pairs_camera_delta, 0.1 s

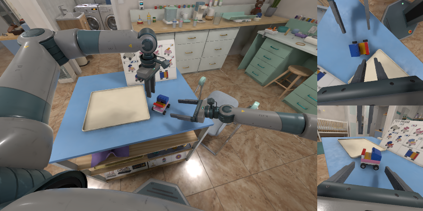R 108 15 670, -83 -10 54, 46 -67 58, 114. L -42 -69 606, 0 65 76, -45 68 -58, 30. Base. Head 12 49. Camera 1379, 0 -66 -75

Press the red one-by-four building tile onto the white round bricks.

R: position x=+1 y=-2 z=-1 rotation rx=+0.0 ry=-0.1 rz=+0.0 | L: position x=-9 y=-6 z=-3 rotation rx=-0.2 ry=-0.1 rz=+0.1 | base forward=+0 left=+0 turn_left=+0.0
